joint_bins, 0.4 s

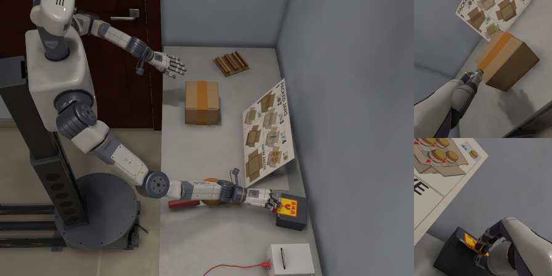R joints 39 31 -49 38 109 35 -46, 747 -487 81, 67 -35 -66, 58 -31 75, 5, tips 15 36 125, 24 57 126, 6 57 126, -10 40 66, -21 39 60. L joints 21 54 -43 132 19 -82 38, 448 238 176, 7 26 -96, -97 26 0, 29, tips 55 -104 74, 27 -143 96, 5 -153 102, -17 -145 98, -40 -123 85. Torso joints 811. Base. Camera 172 -1073 1550, 22 54 -81, 95 -29 7

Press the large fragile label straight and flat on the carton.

128 128 128 128 128 128 128 0 129 137 125 127 124 126 127 124 125 128 128 126 128 128 126 128 128 128 128 128 128 128 77 128 128 128 128 128 128 128 128 128 128 128 128 128 128 128 128 128 128 128
